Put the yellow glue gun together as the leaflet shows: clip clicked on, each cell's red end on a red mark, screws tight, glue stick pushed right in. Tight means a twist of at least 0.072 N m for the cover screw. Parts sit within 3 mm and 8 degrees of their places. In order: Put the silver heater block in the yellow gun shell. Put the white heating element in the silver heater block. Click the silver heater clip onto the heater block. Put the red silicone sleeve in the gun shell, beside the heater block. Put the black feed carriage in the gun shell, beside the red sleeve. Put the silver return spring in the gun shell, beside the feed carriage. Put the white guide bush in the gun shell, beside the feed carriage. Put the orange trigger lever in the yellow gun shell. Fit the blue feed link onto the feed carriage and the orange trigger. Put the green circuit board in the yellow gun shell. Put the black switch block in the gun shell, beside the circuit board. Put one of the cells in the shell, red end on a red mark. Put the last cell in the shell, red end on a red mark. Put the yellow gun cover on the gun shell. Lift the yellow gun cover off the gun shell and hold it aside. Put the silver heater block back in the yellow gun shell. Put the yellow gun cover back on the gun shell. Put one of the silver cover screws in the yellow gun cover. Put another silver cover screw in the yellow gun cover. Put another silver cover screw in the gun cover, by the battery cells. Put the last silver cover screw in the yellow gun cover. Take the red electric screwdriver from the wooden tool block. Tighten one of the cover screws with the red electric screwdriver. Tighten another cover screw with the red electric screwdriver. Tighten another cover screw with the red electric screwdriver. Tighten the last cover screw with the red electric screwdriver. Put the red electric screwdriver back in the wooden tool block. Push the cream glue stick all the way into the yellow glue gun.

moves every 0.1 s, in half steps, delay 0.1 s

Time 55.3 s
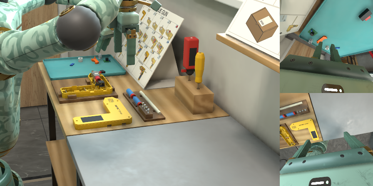C521 R491596550500600500531500405110e469559483 L459640727464589529435499424027e408578715

L495514580515530509500
L499522559513524506500
L498524536510518504500
L499522516506512503500
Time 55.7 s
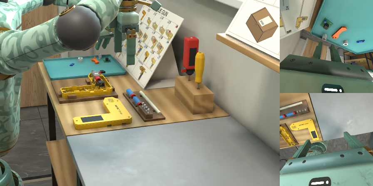C521 R491596550500600500531500405110e469559483 L458643745466583544419499441027e407580716

L499516504
L500508500502502500500
L500504498
hold
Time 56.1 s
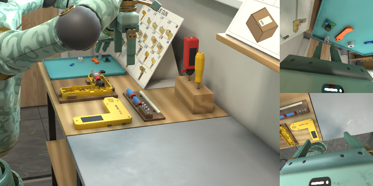C521 R491596550500600500531500405110e469559483 L457647747467581548416499445027e406581716

L500500500
L500500500
hold
hold
L500508500
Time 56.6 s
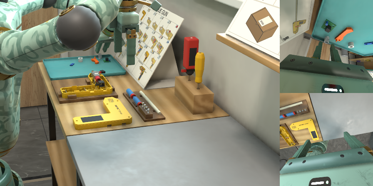C521 R491596550500600500531500405110e469559483 L458648747468581548416499446027e407582716

L500518500
L500522500
L500522500
L500518500
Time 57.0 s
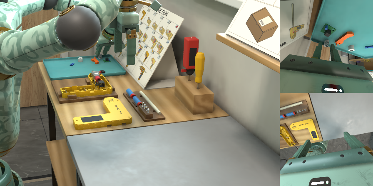C521 R491596550500600500531500405110e469559483 L458652747467581548416499446027e407583716

L500512500
L498508500
L498506500
hold
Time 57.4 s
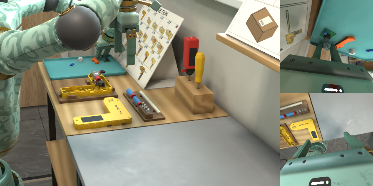C521 R491596550500600500531500405110e469559483 L458655747468581548416499446027e408585716

hold
L500498500500502500487
hold
hold
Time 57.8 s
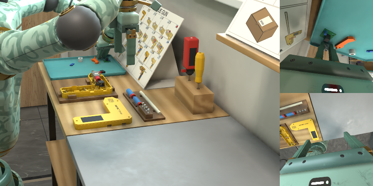C521 R491596550500600500531500405110e469559483 L458655747468581549416499446017e408585716

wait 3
L498482500
L498462498498498500500
L499446494493500495500
L499438484484500489500
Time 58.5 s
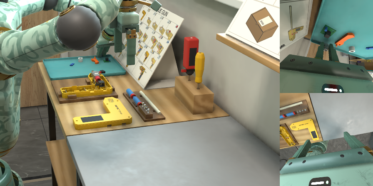C521 R491596550500600500531500405110e469559483 L458651747468582548416499446017e407583716

L500444451472500485500
L503456419464502482500
L506476400459502479500
L506492388453502478500
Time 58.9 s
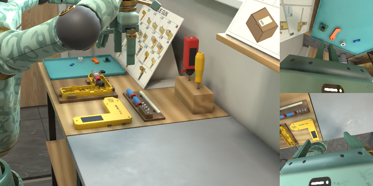C521 R491596550500600500531500405110e469559483 L458639737478592532415498447017e399578719

L505500385453502478500
L507498384451502480500
L507498382450502482500
L507500382450502482500
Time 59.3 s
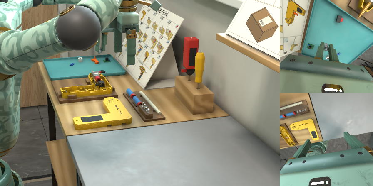C521 R491596550500600500531500405110e469559483 L461638712495600498414495450017e392582721

L507502384448504483500
L507500384448504485500
L507500382448504485500
L507500384448504485500
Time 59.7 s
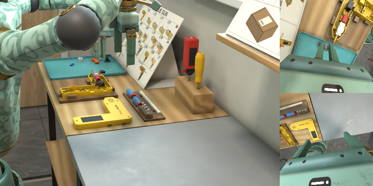C521 R491596550500600500531500405110e469559483 L462638689506594467412489454017e389588722

L506500390449506488500
L504500399453506490500
L504504412459504493500
L503506430468504495500e511524496
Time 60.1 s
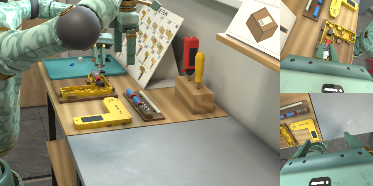C521 R491596550500600500531500405110e469559483 L464638665512575435409483463017e389596721

L503510454476502496500
L502516474484500497500
L500516490492500499500
L499510496
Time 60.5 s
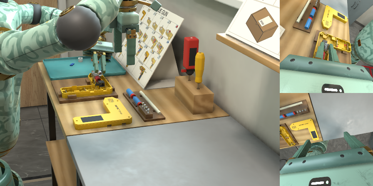C521 R491596550500600500531500405110e469559483 L466641651513558420407479470017e391601720

L498508498
hold
L500502500
hold
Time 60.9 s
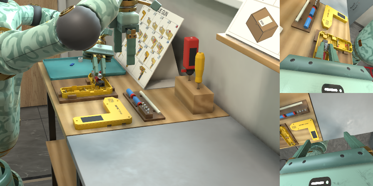C521 R491596550500600500531500405110e469559483 L465643650513557419407479470017e392602720

hold
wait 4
L498502500498500498500
L498506500496500497500
L500510502
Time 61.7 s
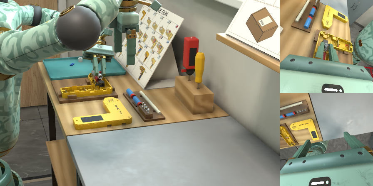C521 R491596550500600500531500405110e469559483 L466643650514557419407480470017e391602720

L500510500498500500500
L499510496
L500508498
L500508500
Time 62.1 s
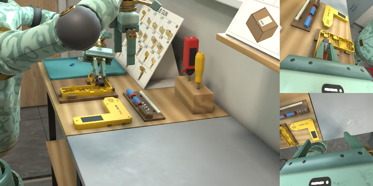C521 R491596550500600500531500405110e469559483 L466645650514555418407480471017e391603720

L500508500
hold
L498502498
L498500498
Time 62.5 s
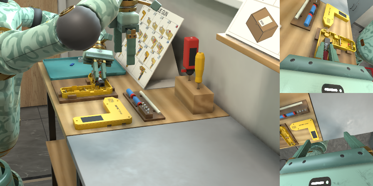C521 R491596550500600500531500405110e469559483 L466647650514555418407480471017e392604720

hold
hold
L500498500500500500505
L500498500500500500503
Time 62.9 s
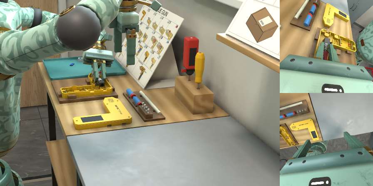C521 R491596550500600500531500405110e469559483 L466648650514556418407480471017e392604720

hold
L498500500
hold
hold
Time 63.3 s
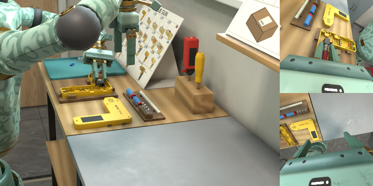C521 R491596550500600500531500405110e469559483 L466647650514556418407480471022e392604720

hold
hold
hold
L498482502502500500500
L497468508508500501511
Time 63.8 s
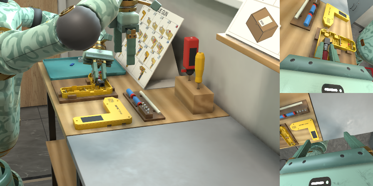C521 R491596550500600500531500405110e469559483 L466647650514556418407480471020e392604720

L489468531520502503500
L481474556534502505500
L473484581543500507500
L465494600551502508500
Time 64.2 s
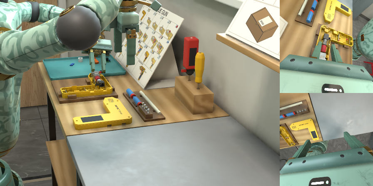C521 R491596550500600500531500405110e469559483 L463641659511570430407483468031e389598721

L465498606555504511500
L464500610559504512500
L464500610559504512500
L464498612559504512500
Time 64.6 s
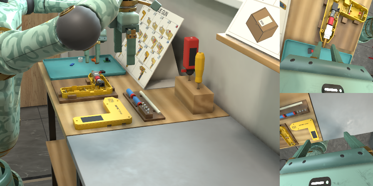C521 R491596550500600500531500405110e469559483 L455640683504593464407490464031e384590722

L464500610557504513500e490472500
L464500610557506513500
L464498608557508513500
L464500608556506515500
